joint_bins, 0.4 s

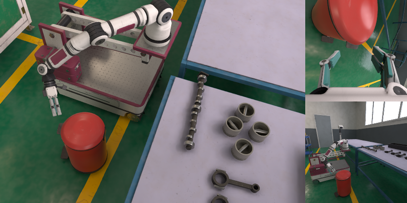R joints 126 86 -22 49 79 67 -35, 6 -612 437, 45 -54 -71, 45 -55 70, 87. Torso joints 124. Camera 698 -1299 1807, -13 57 -81, 94 34 9

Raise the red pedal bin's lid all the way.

126 151 130 93 127 122 145 184 128
